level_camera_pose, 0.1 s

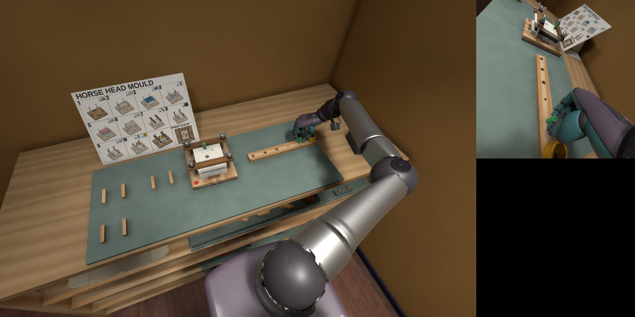R 271 693 659, 0 100 0, -98 0 22, 5, tips 15 32 124, 16 61 126, 6 43 74, -10 40 66, -21 39 60. Base. Camera 751, 0 78 62, 100 0 0
R568673415500600500402500522005t500500500i500500500m500500500r500500500l500500500 B500500500

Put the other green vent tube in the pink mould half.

R568673415500600500402500522000t500502500i501495500l501500500
